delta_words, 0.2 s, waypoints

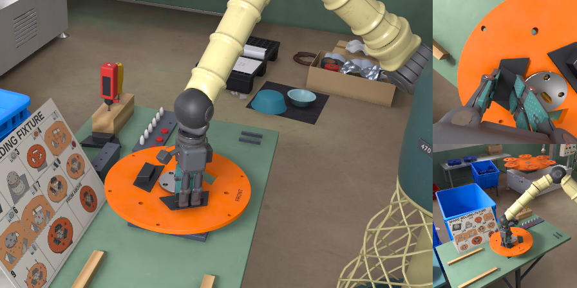R -2 794 1093, 0 100 0, -31 0 95, 30. Base. Camera 911, 4 51 86, 100 -9 0

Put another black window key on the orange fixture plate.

R down 4 tipaway 0 close 30 B500500500
